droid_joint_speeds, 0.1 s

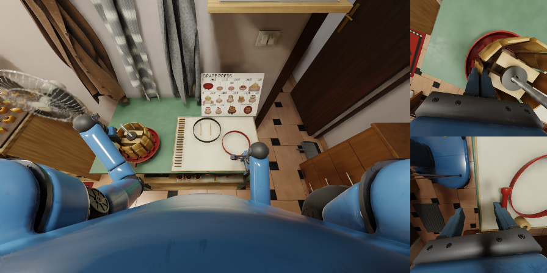R joints 1 -17 128 0 -111 82, 321 -220 104, 0 0 -100, 99 12 0, 67. L joints 39 16 104 5 -108 159, 458 502 170, 20 7 -98, 28 -96 -1, 9. Torso joints 700. Base. Head 0 61. Camera 96 0 848, 49 0 -87, 0 -100 0

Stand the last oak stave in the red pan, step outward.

[0.00, -0.01, 0.01, 0.00, 0.00, 0.00, 0.29, 0.00, 0.00, 0.01, 0.00, 0.00, 0.00, 0.80, 0.000, 0.000, 0.000, 0.00, 0.00, 0.00]
